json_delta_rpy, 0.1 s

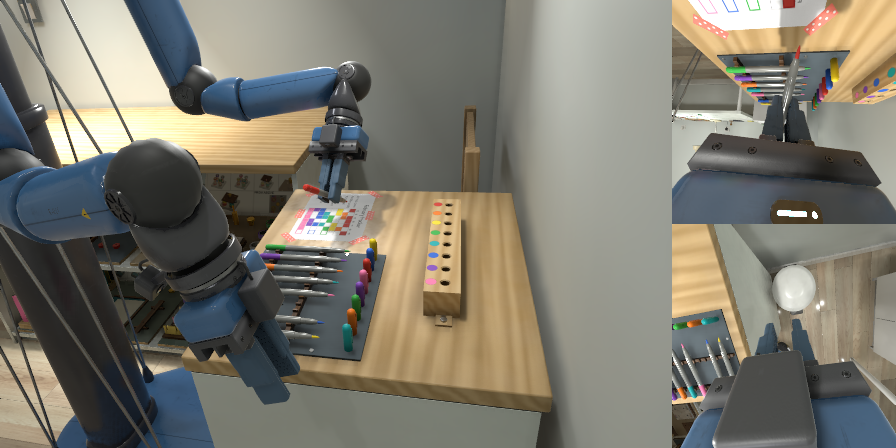R 510 -352 913, 34 0 -94, 0 -100 0, 24. L 460 76 908, -9 -69 -72, 97 -22 9, 10. Base. Camera 676 -674 1273, -24 85 -48, 97 22 -9

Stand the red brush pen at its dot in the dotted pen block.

{"left": {"position": {"x": 4.3, "y": 4.1, "z": 9.3}, "rotation": {"roll": 3.4, "pitch": -2.6, "yaw": -1.0}, "grip": 0.00}}
